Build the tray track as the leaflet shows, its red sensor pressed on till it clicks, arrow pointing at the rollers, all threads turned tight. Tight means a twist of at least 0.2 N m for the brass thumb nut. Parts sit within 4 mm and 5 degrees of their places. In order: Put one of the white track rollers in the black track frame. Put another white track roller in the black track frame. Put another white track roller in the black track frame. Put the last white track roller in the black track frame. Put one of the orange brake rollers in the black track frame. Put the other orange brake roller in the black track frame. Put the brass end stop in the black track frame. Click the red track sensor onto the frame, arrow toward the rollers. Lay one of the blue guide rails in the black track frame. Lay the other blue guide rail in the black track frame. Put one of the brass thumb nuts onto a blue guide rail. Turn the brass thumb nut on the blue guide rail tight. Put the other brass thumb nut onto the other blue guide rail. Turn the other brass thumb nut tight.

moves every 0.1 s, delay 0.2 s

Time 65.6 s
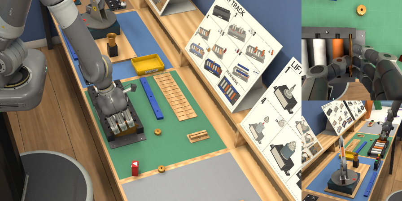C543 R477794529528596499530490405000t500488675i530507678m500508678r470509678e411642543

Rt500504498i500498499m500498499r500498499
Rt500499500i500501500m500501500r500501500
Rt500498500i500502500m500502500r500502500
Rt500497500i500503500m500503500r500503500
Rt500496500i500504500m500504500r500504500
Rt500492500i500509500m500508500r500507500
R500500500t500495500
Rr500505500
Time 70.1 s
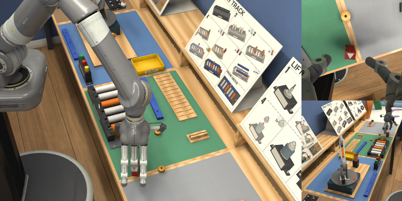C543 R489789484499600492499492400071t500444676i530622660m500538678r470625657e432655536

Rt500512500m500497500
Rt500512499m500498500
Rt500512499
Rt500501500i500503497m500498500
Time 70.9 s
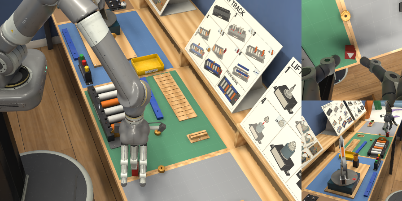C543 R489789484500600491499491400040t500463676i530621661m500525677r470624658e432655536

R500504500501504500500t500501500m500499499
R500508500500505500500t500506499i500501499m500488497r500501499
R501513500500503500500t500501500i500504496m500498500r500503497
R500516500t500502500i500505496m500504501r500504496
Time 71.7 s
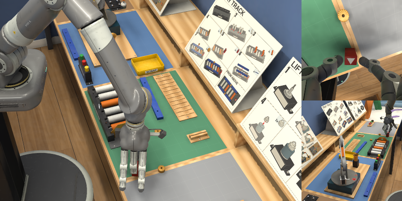C543 R489797484499600492494492401037t500468675i530624658m500529678r470622659e436659534

hold
hold
Rt500504501m500495500
hold
Rt500504500m500495500
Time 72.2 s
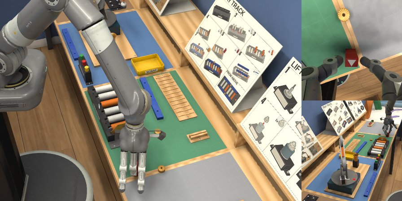C543 R489798485499600492494492401038t500469675i530625657m500529678r470624657e436659534

Rt500505500m500495500
Rt500506500m500495500
Rm500495500
Rt500503499i500499500m500494498
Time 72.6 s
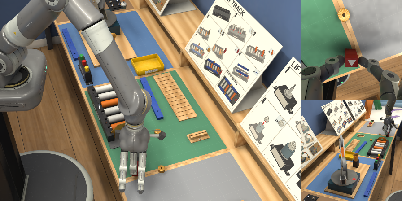C543 R489798485499600492494492401026t500474676i530625657m500523678r470624657e436659534

Rt500511495i500496503m500481492r500496503
Rt500519492i500493506m500469486r500493506
Rt500522490i500492506m500466484r500493506
R500499500t500522491i500492506r500492506
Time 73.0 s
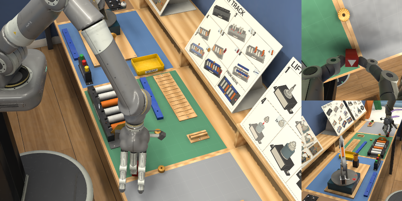C543 R489798485499600492494492401023t500475676i530622659m500521678r470622659e436659534

R500496500i500492506r500492506
R500492501500501500500i500492505r500492506
R500488503500502499500i500492505r500492505
R497486511500508496500i500492505r500492505
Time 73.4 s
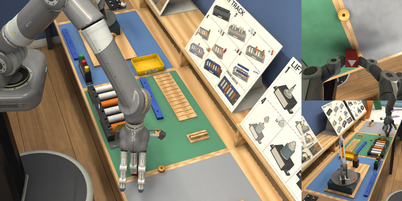C543 R489796485499600492493492401021t500476675i530612667m500521677r470612667e435658535

R493485522499516491500i500492505r500493504
R491487530499522487500i500492505r500492504
R491490531500525485500i500491504
R491493530502528488500i500493504r500494503
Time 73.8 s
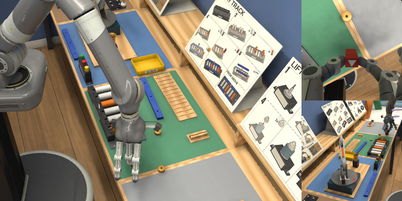C543 R487790493510599490471494405021t500476675i530602673m500521677r470603672e426650542

R492494532505531492500i500495502r500494503
R494495533507532498500
R495497530508529506500
R496498528508526512500
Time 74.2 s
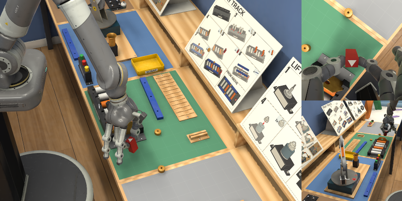C543 R484787507518598490431505428021t500476675i530595676m500521677r470596676e419645552

R497500529507524515500
R497504527505520514500
R497512520503514509500
R498514511501508505500
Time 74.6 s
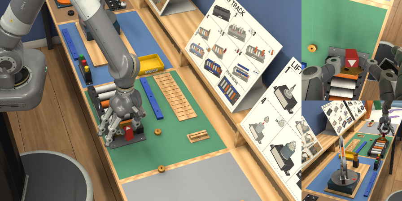C543 R482787520497600497409496458021t500476675i530595676m500521677r470595676e425649562

R499508505
hold
hold
hold
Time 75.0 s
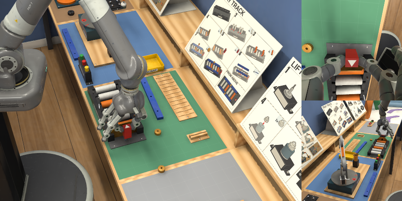C543 R481791523492600498407492465021t500476675i530595676m500521677r470595676e429652564

R500506499501500500500
R499511500501500499500
R499512500
R500510501
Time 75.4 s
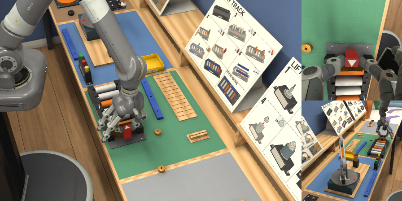C543 R481794523493600499407493464021t500476675i530595676m500521677r470595676e431653563

R500509500
R500508499
R500507499
R499510500
